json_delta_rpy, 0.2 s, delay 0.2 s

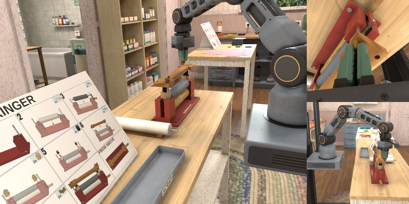R 508 -310 204, 0 1 -100, -71 -71 -1, 4. Base. Camera 145 838 420, 40 -85 -34, -91 -40 -6

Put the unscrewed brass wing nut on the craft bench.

{"arm": {"position": {"x": -3.9, "y": 8.5, "z": 20.0}, "rotation": {"roll": 0.0, "pitch": 0.0, "yaw": 0.8}, "grip": 0.01}}
